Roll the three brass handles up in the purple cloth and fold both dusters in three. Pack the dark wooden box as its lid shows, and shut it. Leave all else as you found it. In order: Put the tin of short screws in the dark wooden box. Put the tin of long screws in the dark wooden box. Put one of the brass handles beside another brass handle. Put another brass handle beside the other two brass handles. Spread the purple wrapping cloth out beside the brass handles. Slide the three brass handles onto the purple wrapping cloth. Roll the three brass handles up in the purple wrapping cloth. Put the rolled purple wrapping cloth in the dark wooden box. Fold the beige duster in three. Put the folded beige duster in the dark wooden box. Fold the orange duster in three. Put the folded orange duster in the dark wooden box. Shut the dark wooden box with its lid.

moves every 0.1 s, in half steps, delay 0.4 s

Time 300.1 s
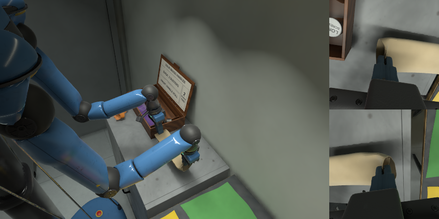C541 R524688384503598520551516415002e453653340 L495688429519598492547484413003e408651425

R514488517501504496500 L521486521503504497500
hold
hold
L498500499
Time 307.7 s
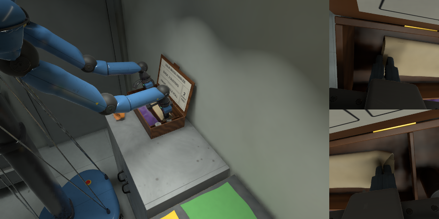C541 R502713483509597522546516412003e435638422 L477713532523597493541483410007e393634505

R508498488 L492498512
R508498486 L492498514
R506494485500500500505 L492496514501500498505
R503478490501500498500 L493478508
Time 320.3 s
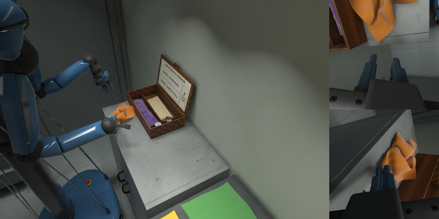C541 R427709463491566575492425565002e370654371 L412692524530595504405530489028e331658477

L499500510503498505503
hold
L499498498500500500500
hold
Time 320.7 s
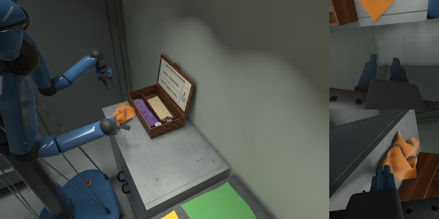C541 R427708460491568573492427567002e368653371 L409691534514599507403515481028e340658483

L500498500500500500503
L502500501500500500495
hold
L500500500
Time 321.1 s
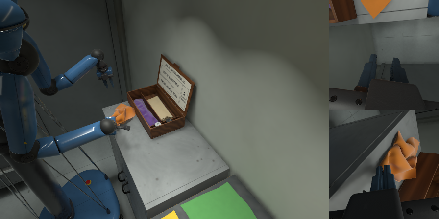C541 R427708460491568573491426567002e368653371 L409691534514599507403515481031e340658483

hold
hold
hold
hold
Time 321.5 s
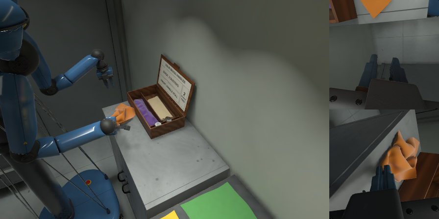C541 R427708460491568573491426567002e368653371 L409691534514599507403515481026e341658484

B500496500
B500487500
B500477500
B500469500
B500462500
B500455499
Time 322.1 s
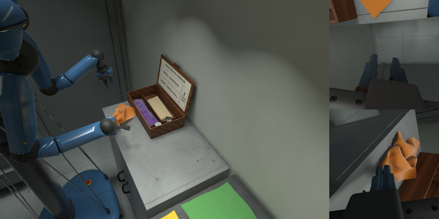C541 R427708459491568573491427567002e370653369 L409691533514599507403515481026e342658481

B500451499
B500448500
B500447500
B500446500
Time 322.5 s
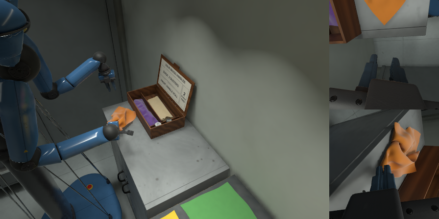C541 R435708446491568573491427567002e378653355 L417691520514599507403515482026e350658467

B500448499
B500451499
B500455500
R498498501498500499500 B500461500
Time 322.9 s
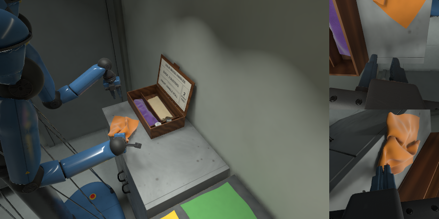C541 R447708426491568573492426567002e390653334 L429691500514599507403515482026e362658447

B500469500
B500478500
R498500506 B500486500
hold
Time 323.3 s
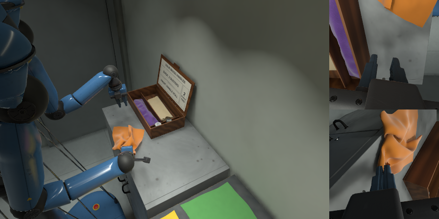C541 R458708407491568573492426567002e400653317 L440691480513599507403515482026e372658429

hold
B500500500
hold
hold
